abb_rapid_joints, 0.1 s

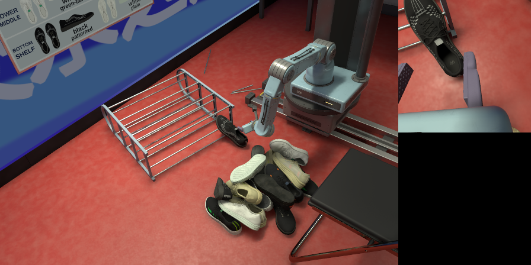R joints 0 71 -5 100 -76 72 -39, 460 -181 208, -43 -76 -48, -89 43 11, 71. Torso joints 9. Base. Camera 1730 758 1593, -50 -55 -67, -66 74 -10
MoveAbsJ [-0.1,71.4,-5.4,100.0,-76.3,72.0,-39.0], vmax, fine, tool0;
g_MoveTo 71.1;
Set_torso [9.0];
Set_base [0.0,0.0,0.0];

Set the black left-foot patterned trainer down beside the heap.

MoveAbsJ [4.7,70.6,-4.9,107.4,-88.6,54.3,-26.2], vmax, fine, tool0;
g_MoveTo 72.0;
Set_base [0.0,0.1,0.0];
